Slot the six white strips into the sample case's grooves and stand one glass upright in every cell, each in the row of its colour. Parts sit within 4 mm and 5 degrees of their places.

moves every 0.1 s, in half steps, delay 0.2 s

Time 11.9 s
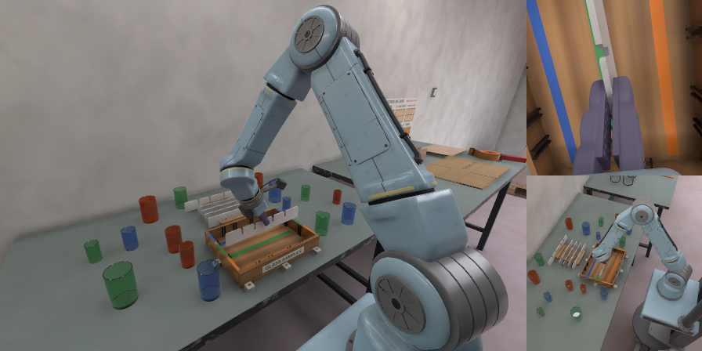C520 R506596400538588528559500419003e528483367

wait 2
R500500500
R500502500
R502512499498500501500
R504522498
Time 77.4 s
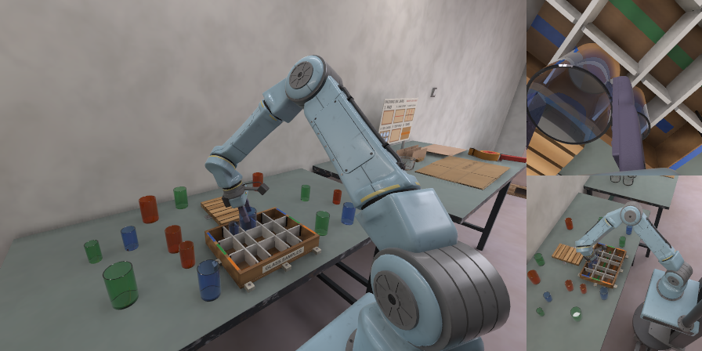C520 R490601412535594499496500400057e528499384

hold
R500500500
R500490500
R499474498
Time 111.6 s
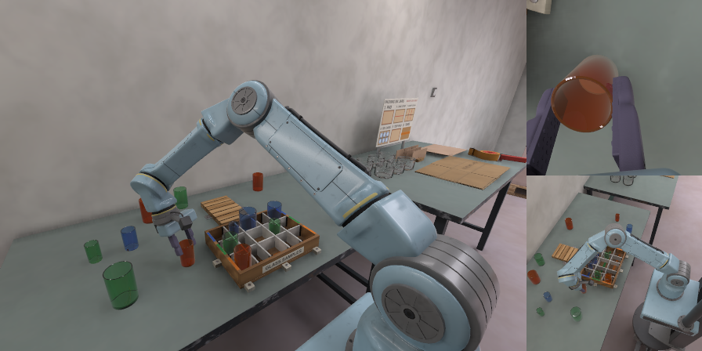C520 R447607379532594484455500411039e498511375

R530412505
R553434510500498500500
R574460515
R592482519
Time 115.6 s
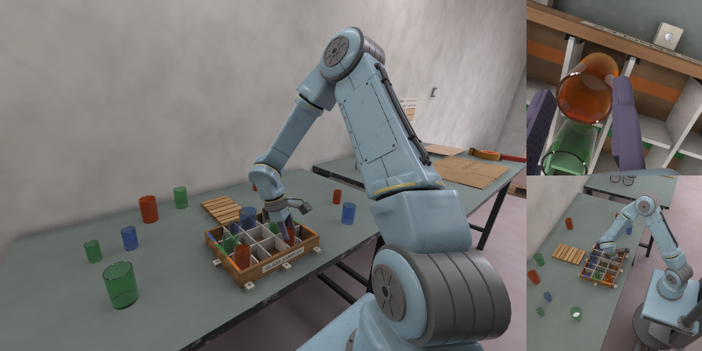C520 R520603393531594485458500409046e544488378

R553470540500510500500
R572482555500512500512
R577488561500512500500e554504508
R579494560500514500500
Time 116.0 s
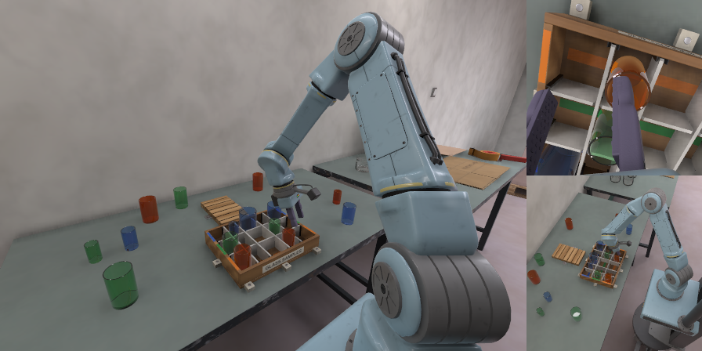C520 R529595400531594484453500412046e550483374

R583498563500516500500
R580500562500514500500
R581500563500514500500
R584500564500516500500
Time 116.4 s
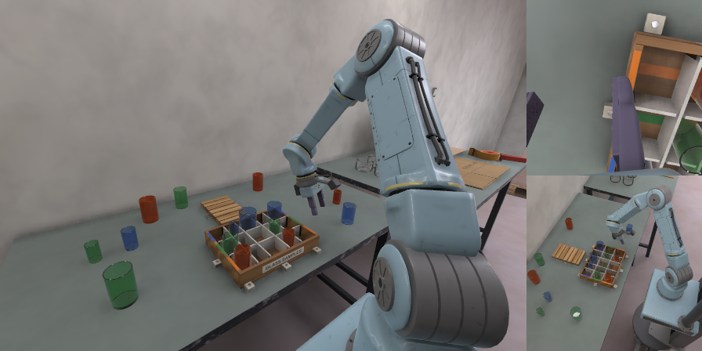C520 R546594413529594480444500417058e561485376

R581502563500516500500
R580506562502514499500e542532523
R579508560502512499500
R568512552500510500500
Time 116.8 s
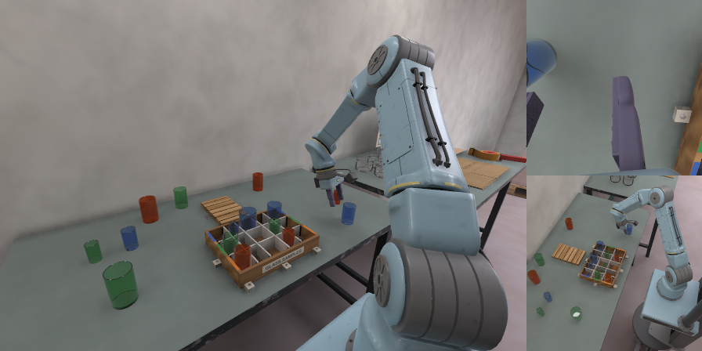C520 R564594427526594477435500424058e569490380

R549516537500508500500
R529514521
hold
hold
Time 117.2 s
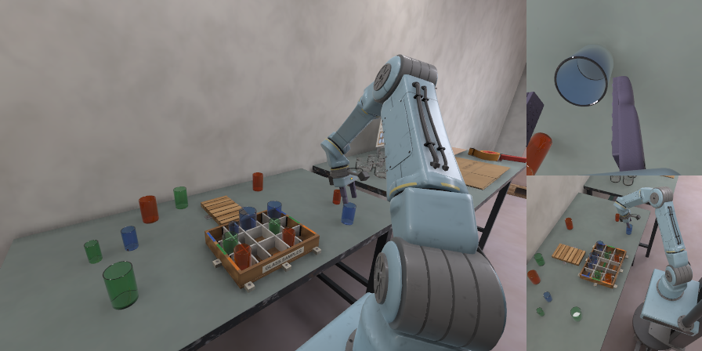C520 R578597437525594475430500429058e576498386

hold
hold
hold
R499514498
R498526496
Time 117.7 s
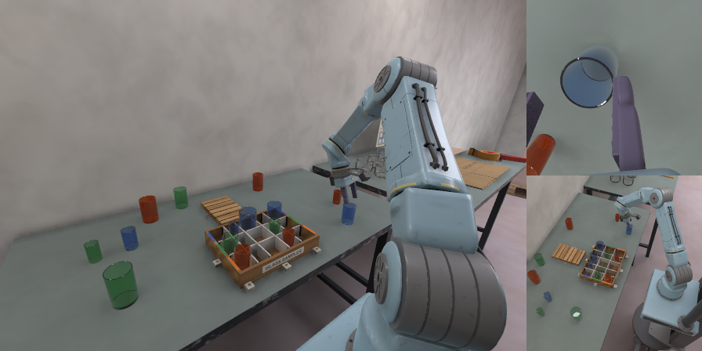C520 R578597437525594475430500429058e577498386

R502530499
R503528501
R504528503
R501526502
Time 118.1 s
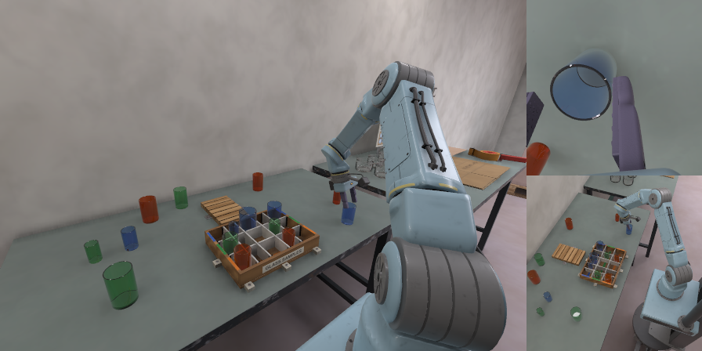C520 R578602437525594475430500429058e577501388

R501514502
hold
R500500500
R500500500500500500460
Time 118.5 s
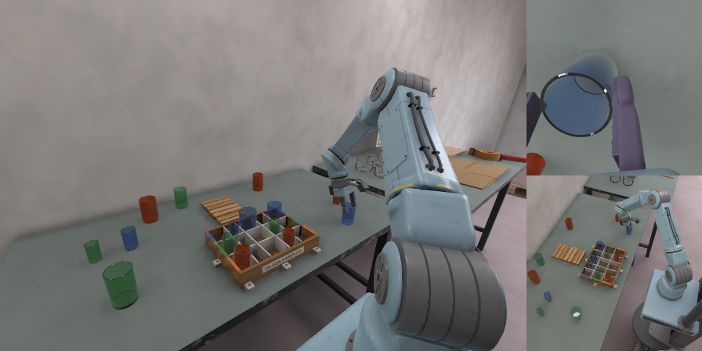C520 R578607437525594475430500429058e577504390

R500500500500500500460
R500500500500500500460
R500500500500500500460
R500500500500500500490
R500500500500500500490
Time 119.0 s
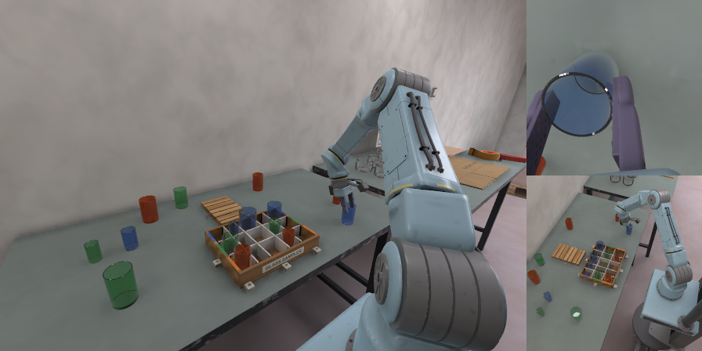C520 R578607437525594475430500429045e577504390

R500498500500502500490
R500482500
R497460499500504500500
R489432497500508500500e498464474
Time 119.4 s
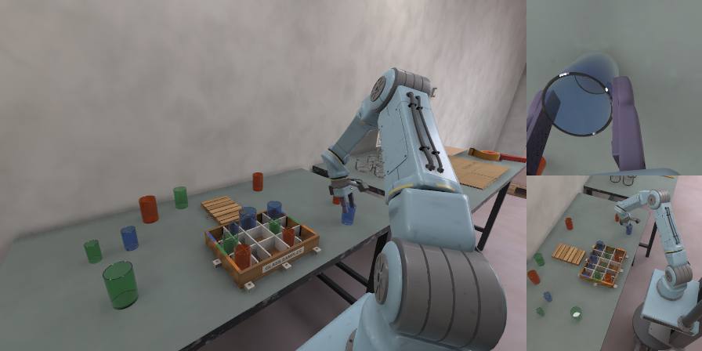C520 R578607437525594475429500429045e577504390

R480414492500514500500e491456466
R463410486500518500500e480452466
R443422483500518500500e471458470
R425436478500518500500e464464474
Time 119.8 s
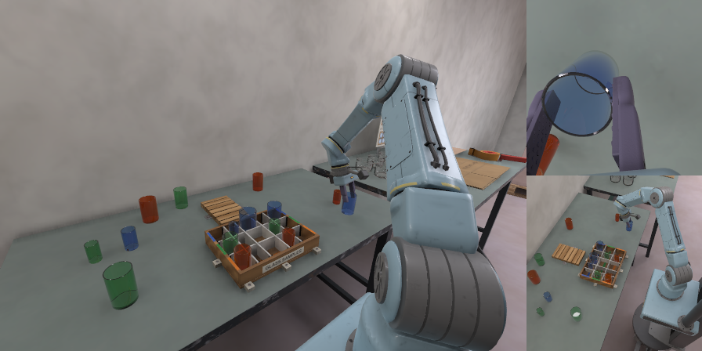C520 R577596437524594474426500433045e576496384

R414454473500520500500e460472480
R404472472500522500500e459482488
R396484469498522501500e458488493
R392492467498524501500e457492496
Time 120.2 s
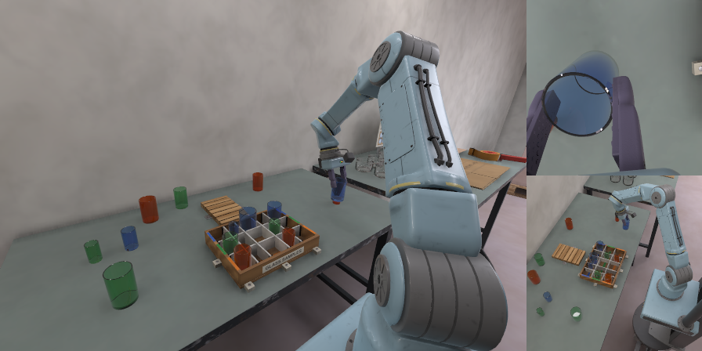C520 R561579432519594472416501446045e569488379

R393498468500524500500e456496498
R393500468500524500500e457498500
R393498468500524500500
R393498468500524500500
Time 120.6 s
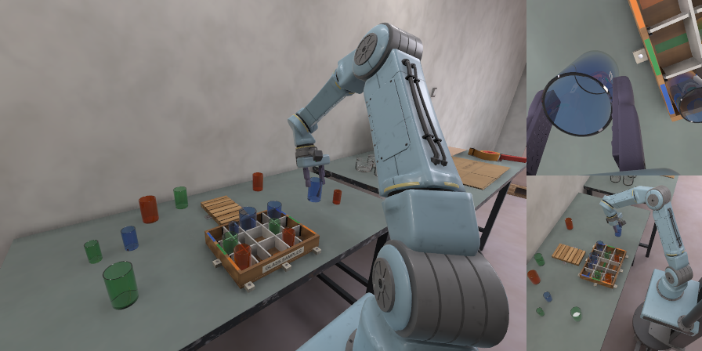C520 R538577425514594468408501462045e559486377

R393500468500524500500
R393500468498524501500
R394500470498524501500
R394500470500524500500
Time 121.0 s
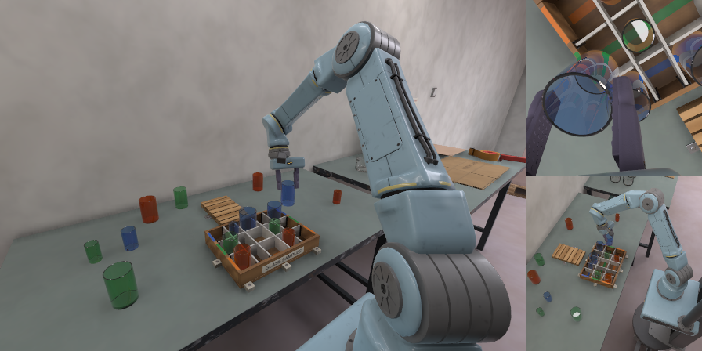C520 R514577418508594467402501479045e549486377

R393502468500522500500e453512500
R396506469500522500500e452516503
R395510472501522502500e447518503
R398518470501520502500
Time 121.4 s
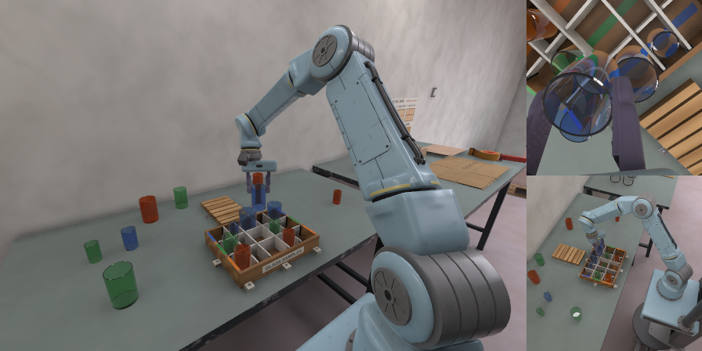C520 R493577412503594466400501495045e537488377

R409528473500516500500
R437536484500512500500
R466536491500510500500
R489522497
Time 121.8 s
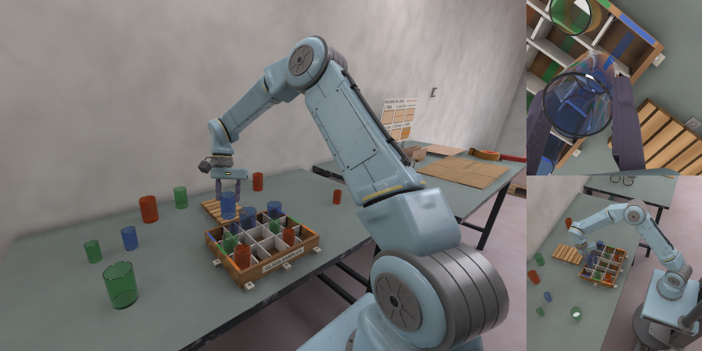C520 R468581405497594466401501512045e525493378

R497508499
hold
hold
R502510504
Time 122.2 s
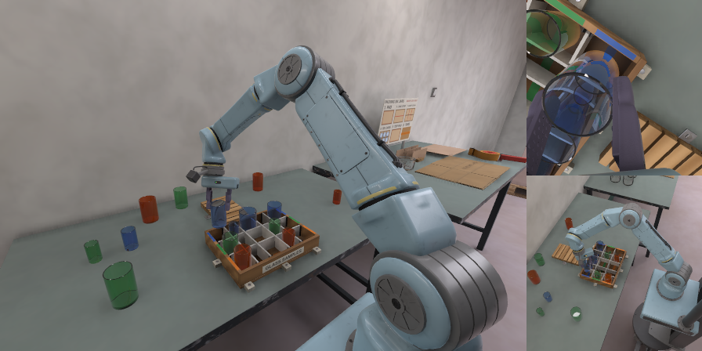C520 R463586404495594466401501516045e522496379

R501524506
R500536504
R500540500
R500538500
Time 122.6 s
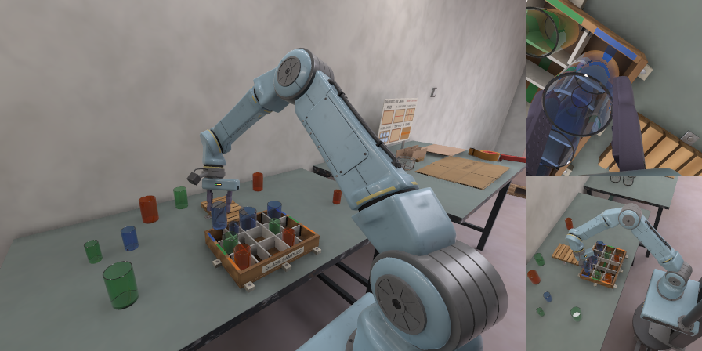C520 R464589405495594466401501516045e521497380

R500534500
R500538500
R500542500
R501536502
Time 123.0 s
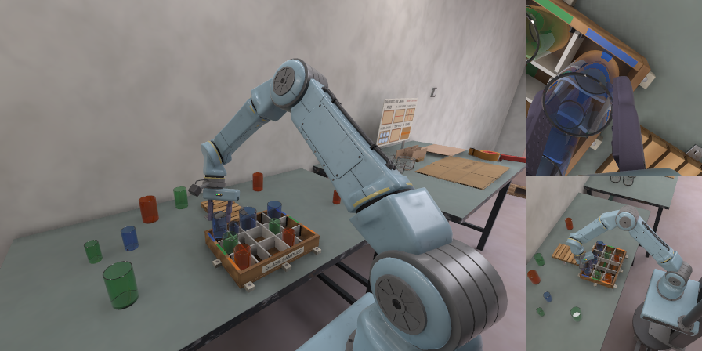C520 R463597405495594466401501516045e520501382

R500524500
R500512500
hold
hold
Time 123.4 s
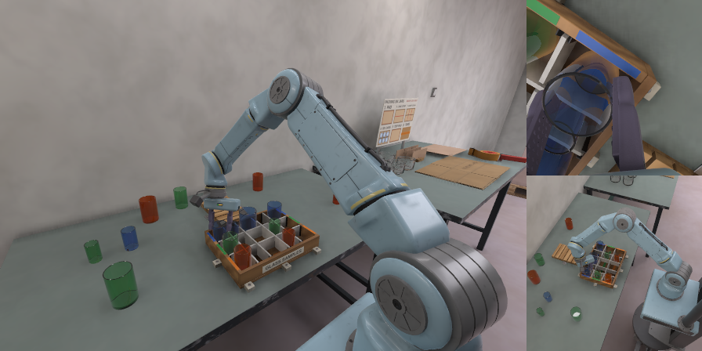C520 R464605405496594466401501516045e518505385

R500504500501500502510
R500504500501500502507
hold
hold
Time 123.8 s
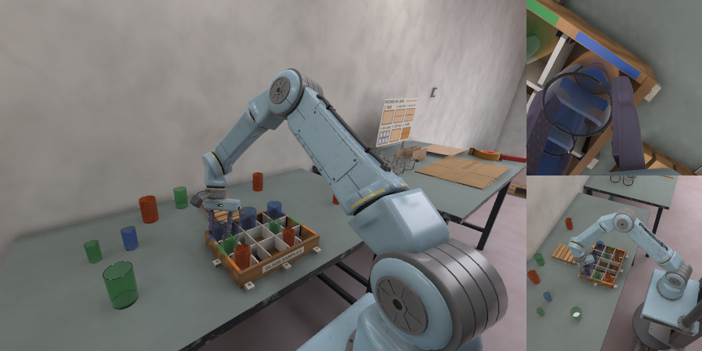C520 R464605405495594466401501516048e518505385

R498488501
R496470500e509488495
R491458500500502500500
R483456502500508500500
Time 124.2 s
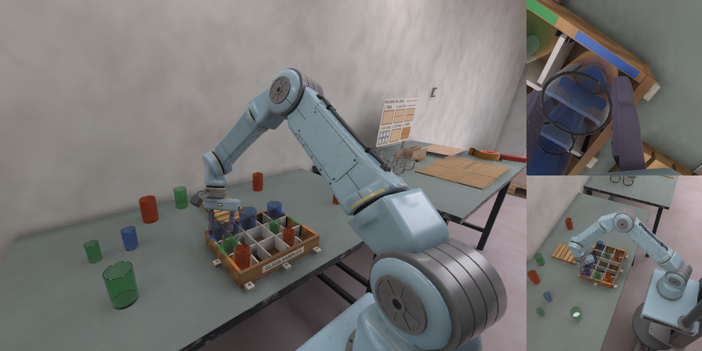C520 R463604405495594466401501516052e518505385

R457464500500516500500
R429474499500528500500
R412486501499534498500
R409492503500536500500
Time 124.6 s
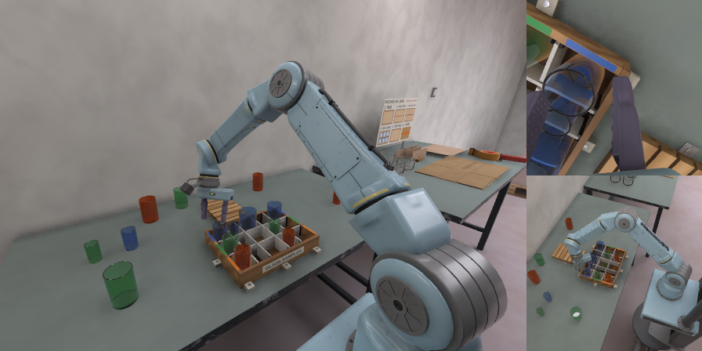C520 R456595405492594467403500525052e518502382

R411496502498538501500
R413498503500538500500
R413500503500538500500
R415500502501538502500
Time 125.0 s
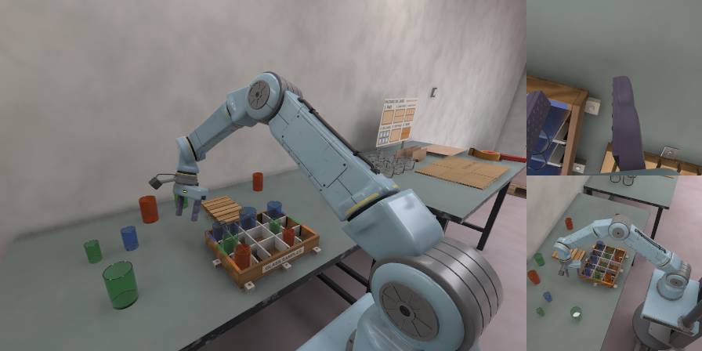C520 R439593405485594470412501548052e507507379

R416502504500538500500
R416504504500538500500
R412508504500538500500
R407514504500538500500
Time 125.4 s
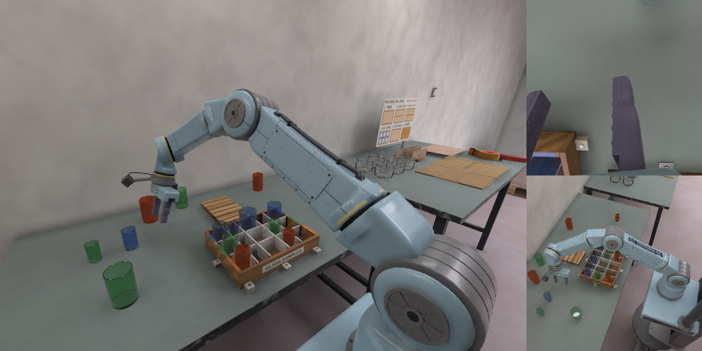C520 R418593406476594477432501573052e495515375

R419522505501532502500
R443530503501524502500
R468524503500516500500
R488512502
